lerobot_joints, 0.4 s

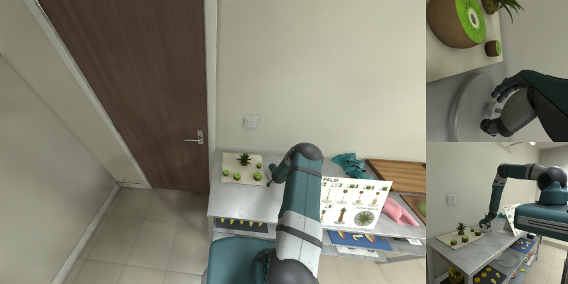R joints 18 69 95 -36 -49, 651 -214 35, 23 -56 -80, 95 32 4, 46, tips 15 17 124, 24 77 125, 7 77 125. Torso joints 843. Base. Camera 21 182 919, 71 8 -70, 11 -99 0
{"j1.pos": 18.5, "j2.pos": 68.6, "j3.pos": 95.3, "j4.pos": -36.2, "j5.pos": -49.2, "grip.pos": 47, "thumb_x.pos": 15.4, "thumb_y.pos": 16.6, "thumb_z.pos": 124.1, "index_x.pos": 23.9, "index_y.pos": 77.0, "index_z.pos": 125.3, "middle_x.pos": 7.0, "middle_y.pos": 77.4, "middle_z.pos": 125.5, "t1.pos": 843.4, "forward.pos": 0.0, "left.pos": 0.0, "turn_left.pos": 0.0}

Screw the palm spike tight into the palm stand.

{"j1.pos": 15.9, "j2.pos": 61.0, "j3.pos": 103.9, "j4.pos": -36.2, "j5.pos": -52.7, "grip.pos": 47, "thumb_x.pos": 15.4, "thumb_y.pos": 16.0, "thumb_z.pos": 124.0, "index_x.pos": 23.9, "index_y.pos": 77.5, "index_z.pos": 125.2, "middle_x.pos": 6.0, "middle_y.pos": 77.4, "middle_z.pos": 125.5, "t1.pos": 843.4, "forward.pos": 0.0, "left.pos": 0.0, "turn_left.pos": 0.0}
